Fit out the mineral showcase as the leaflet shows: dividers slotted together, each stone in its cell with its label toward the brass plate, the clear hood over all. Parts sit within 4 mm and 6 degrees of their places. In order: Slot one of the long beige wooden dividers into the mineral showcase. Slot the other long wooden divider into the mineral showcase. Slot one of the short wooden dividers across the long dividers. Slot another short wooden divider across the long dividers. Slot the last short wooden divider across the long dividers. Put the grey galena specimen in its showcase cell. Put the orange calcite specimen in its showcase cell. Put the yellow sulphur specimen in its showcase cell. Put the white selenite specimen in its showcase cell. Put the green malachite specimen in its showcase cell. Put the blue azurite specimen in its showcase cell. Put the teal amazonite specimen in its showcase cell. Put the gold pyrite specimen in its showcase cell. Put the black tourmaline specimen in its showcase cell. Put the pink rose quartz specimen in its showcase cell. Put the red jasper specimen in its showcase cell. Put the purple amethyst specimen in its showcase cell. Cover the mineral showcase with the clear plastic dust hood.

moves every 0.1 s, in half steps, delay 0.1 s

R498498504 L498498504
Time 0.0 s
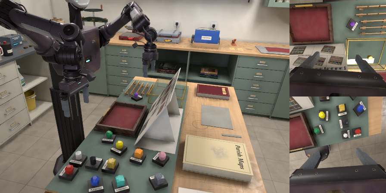C526 R435607439500600500464500407110e368523475 L508606542500600500537500593110e481530612

R498494504 L498494504
R498482504e506484497 L498482504e501486494
R498466504e506466497 L498468504e501468494
R498452504e507456499 L498456504e498458495
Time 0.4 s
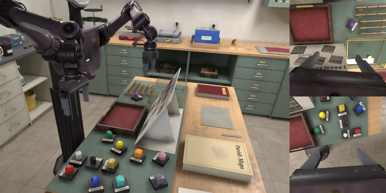C526 R435604439500600500464500407110e368522475 L508603541500600500537500593110e481528612

R498446504e508454502 L498446504e495458493
R498448504e509456500 L498448504e498460492
R499454502e508458498 L498456504e499462493
R499458502e508460498 L498460504e499462493
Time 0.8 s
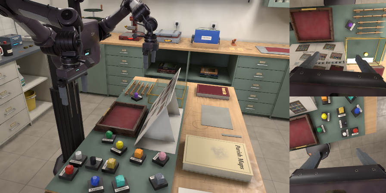C526 R435593439500600500464500407110e368512476 L508592542500600500537500593110e480518612

R498462504e506462497 L498462504e499464493
R498462504e506462497 L498464504e501464494
R498464504e507462495 L498466504e503464495
R498476504e507470492 L498476504e505472496
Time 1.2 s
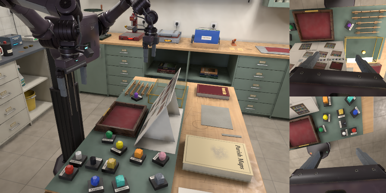C526 R435584439500600500464500407110e368503476 L508584541500600500537500593110e480509612

hold
hold
hold
hold
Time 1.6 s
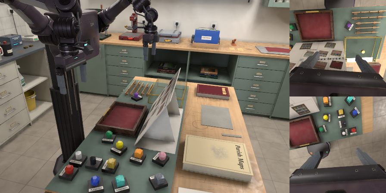C526 R435583439500600500464500407110e368499475 L508582541500600500537500593110e481505612

hold
B500499500
B499495503
B498488506
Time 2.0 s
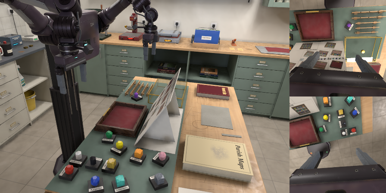C526 R435583439500600500464500407110e368499475 L508582541500600500537500593110e481505612

B496480510
R495500497 B495473514
B494466517
B493460519
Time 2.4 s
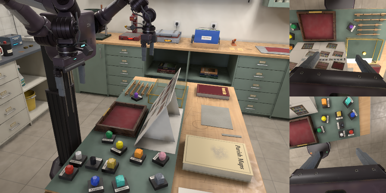C526 R435583432500600500467500406110e367499467 L504582538500600500533500594110e476505608

B492455522
B492452524
B492449526
B492447527
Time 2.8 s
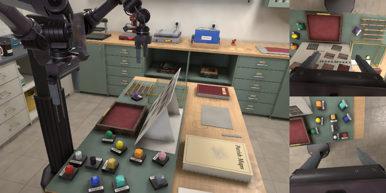C526 R435583417500600500474500404110e365499449 L497582527500600500526500596110e464505596

B492446527
B491447526
B491449526
B492452525
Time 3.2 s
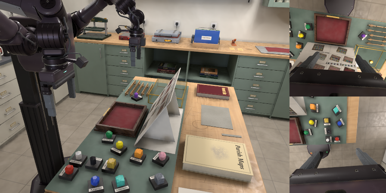C526 R437583401500600500482500402110e365499426 L489582515500600500518500598110e451505582

B493455523
B493459520
B494465517
B495472514
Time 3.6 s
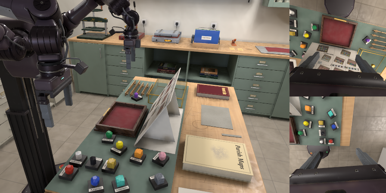C526 R439583387500600500489500401110e366499407 L484582505500600500511500599110e440505569

B496479511
B497486507
B499493504
hold
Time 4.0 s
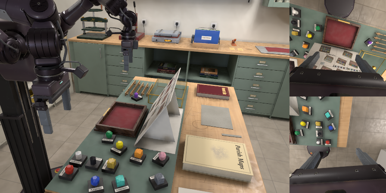C526 R441583382500600500492500400110e367499398 L482582501500600500509500600110e436505562

hold
hold
hold
hold
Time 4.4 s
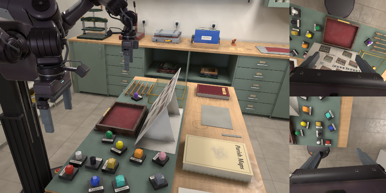C526 R441583382500600500492500400110e367499397 L482582502500600500508500600110e436505562

hold
hold
hold
L498510520500508500460e498498508
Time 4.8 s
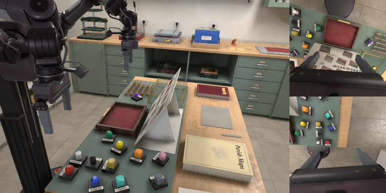C526 R441583382500600500492500400110e367499397 L482582501500600500508500600110e436505561

L500522538500516500460e494492524
L498536563500526500460e498498546
L498548583500536500460
L501554594498542499460
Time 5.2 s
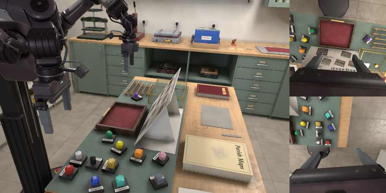C526 R441583382500600500492500400110e367499397 L482589511500600501524499597082e435504568

L502556597500544500460
L502558597500544500464
L501558594500544500500
L499558593500544500500e500542566
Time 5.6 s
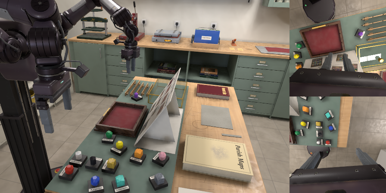C526 R441583382500600500492500400110e367499397 L483602532500600500555500583025e434508584

L500558596500542500500e502556572
L501558598500542500500e496554566
L502556597500544500500e490552561
L502558597500544500500e488552555
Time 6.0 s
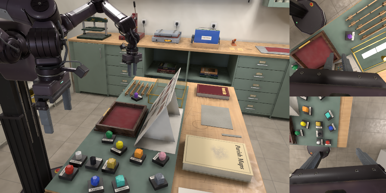C526 R441583382500600500492500400110e367499397 L483615553500600500580501560024e432518601

L501558594501544498500e486552551
L501556594501544498500e483556548
L501556594500544500500e478552545
L502558597500544500500e480550537
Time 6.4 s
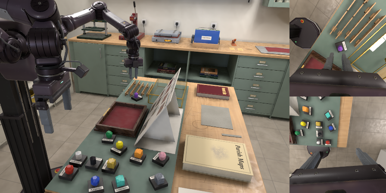C526 R441583382500600500492500400110e367499397 L484628575500600500595500530024e428530613

L503558595501544498500e481546531
L502556592501542498500e481542526
L501552587500540500500e484540521
L500546575500536500500e491538513
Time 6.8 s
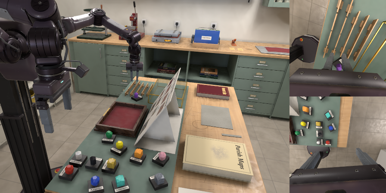C526 R441582382500600500492500400110e367499397 L485641595499600500600501498024e423541621

L501538562501530498500
L501526544501522498500
L499514527501514498500
L498506512
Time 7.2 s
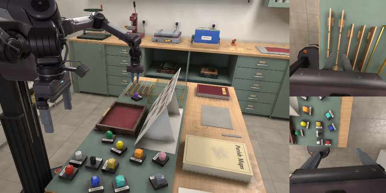C526 R441582382500600500492500400110e367499397 L485649608500600500597500477024e421546624

hold
L498498499500500500500
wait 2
L499504497
L500514496
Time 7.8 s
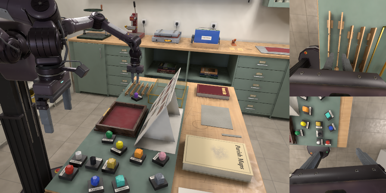C526 R441583382500600500492500400110e367499397 L485650609500600500597500476024e420547624

L500526496
L498534499e511526492
L497536501
L497534501
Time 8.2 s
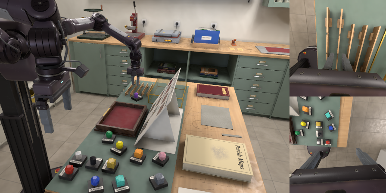C526 R441583382500600500492500400110e367499397 L486655608500600500597500476024e422550623

L500522500
L498512499
hold
L497500501
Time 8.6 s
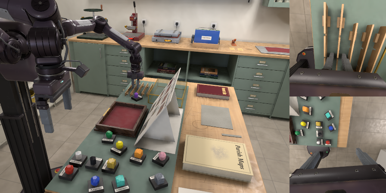C526 R441582382500600500492500400110e367499398 L486661608500600500597500476024e423552622

L497498501500500500476
hold
hold
hold
hold
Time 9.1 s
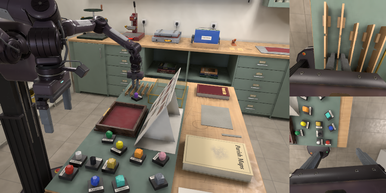C526 R441583382500600500492500400110e367499398 L485661608499600500597501476010e423553622

hold
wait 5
L496498500
hold
hold
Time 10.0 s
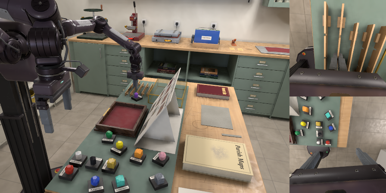C526 R441583382500600500492500400110e367499398 L485661608500600500597500476004e423552622

L496478500
L492458493499500497500
L472450464
L453454431497500496500
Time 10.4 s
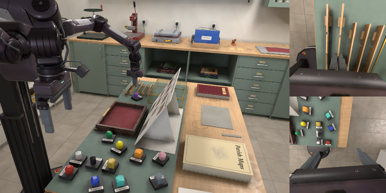C526 R441583382500600500492500400110e367499398 L484656607501600500597499476004e421551624

L445468413497500496500
L444480401497500496500
L450486395497500496500e512496491
L457488390497500496500e529492480
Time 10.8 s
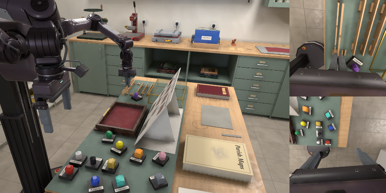C526 R441582382500600500492500400110e367499398 L473649586504600498597495476004e415549628

L470488388498500495500e544494469
L477488387498500495500e555500457
L485486385497500496500e564500446
L495486383497500496500e569498433
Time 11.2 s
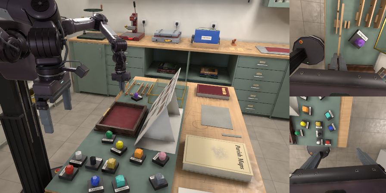C526 R441583382500600500492500400110e367499397 L467647561508600498597492476004e424548622

L506488385496500495500e568496421
L515488385496500495500
L523484387498500495500
L526486389498500495500
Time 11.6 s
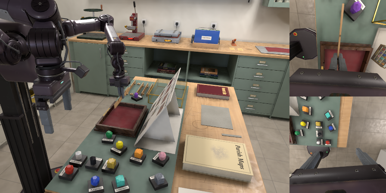C526 R441583382500600500492500400110e367500398 L470644535511599496597488477004e438548605

L533490393498500495500
L537494399498500495500
L531506417496500495500e523508419
L524520440e515512435
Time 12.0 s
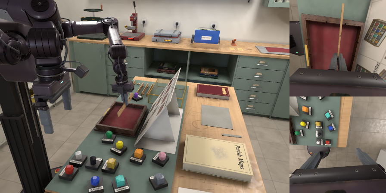C526 R441583382500600500492500400110e367500398 L478642511515599495596485477004e448549584

L512526470497502496500
L502526492
L499514502
hold
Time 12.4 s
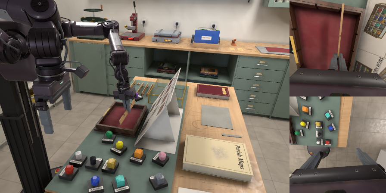C526 R441583382500600500492500400110e367499397 L480648504516599494596483476004e450551575

hold
hold
L501510503501498498500
L503522504
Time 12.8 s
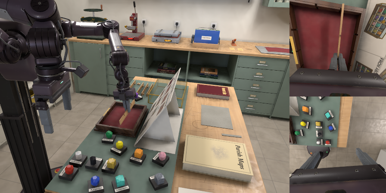C526 R441583382500600500492500400110e367499397 L480648504516598494596483477004e450552575

L500518504
L498508504
L496502503500498500500
L494502503
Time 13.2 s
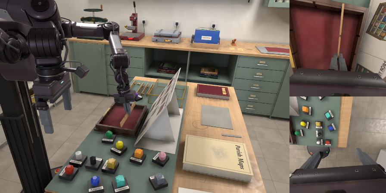C526 R441583382500600500492500400110e367499397 L481652505517598494596482477004e450554574

L497502505
L498502508
L499502506500500500500
L497502505503500499500
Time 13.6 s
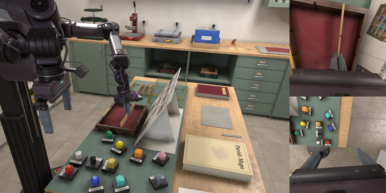C526 R441583382500600500492500400110e367499397 L481653505517598495596482477004e450554574

L495502504503502499500
L495502504502502501500
L495502504503502506500
L496504503506500515500
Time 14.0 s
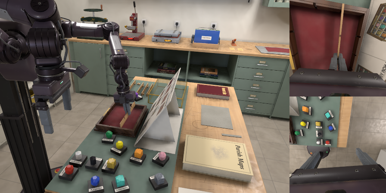C526 R441583382500600500492500400110e367499397 L480653505516599495596483476004e450554574

L497506501506500522500
L498508499505500523500
L498506499503498515500
L500506500
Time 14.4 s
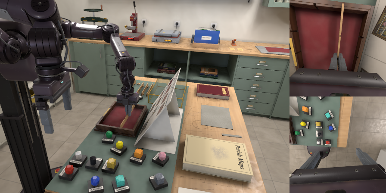C526 R441583382500600500492500400110e367499397 L481655505501600500597499476004e451556568

L499506502
L499506502501500498500
L499504502
hold
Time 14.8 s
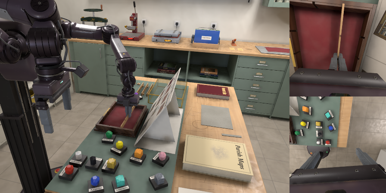C526 R441583382500600500492500400110e367499397 L481656505500600500597500476004e451557566

hold
hold
L497504501
L497508501
L497508501
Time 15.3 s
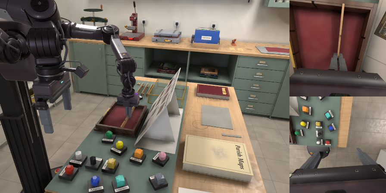C526 R441583382500600500492500400110e367499397 L481657505500600500597500476004e451557566

L497506501
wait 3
L497500501500500500510
hold
hold
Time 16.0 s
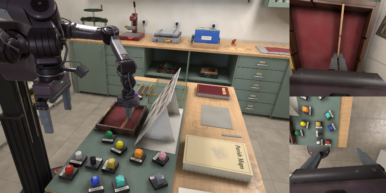C526 R441583382500600500492500400110e367499397 L481658505500600500597500476004e451558565

hold
hold
hold
L498484504
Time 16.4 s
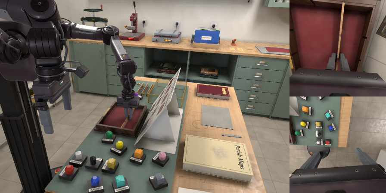C526 R441583382500600500492500400110e367499397 L481659504500600501597500476014e451558565

L498462504
L499442518500500500511e502466517
L498426545e499440543
L495436577e491436566
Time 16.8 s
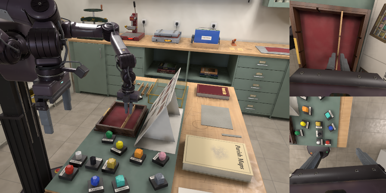C526 R441583382500600500492500400110e367499397 L481649507501600500597500476014e451554568

L494472608
L495498627
L497506631
L496510630e461496593
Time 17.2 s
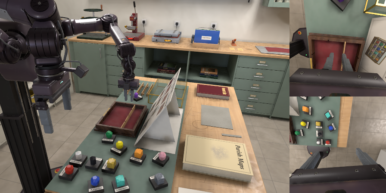C526 R441583382500600500492500400110e367499397 L480643531501600500597499476025e447545588

L492510628e455492583
L493508626e450502580
L495508627e444512579
L494508629e442508569
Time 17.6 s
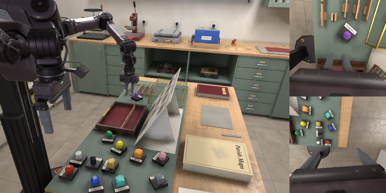C526 R441583382500600500492500400110e367499397 L479645560500600500597500476025e436545608

L493510630e442504560
L497508628
L496510625
L495508613
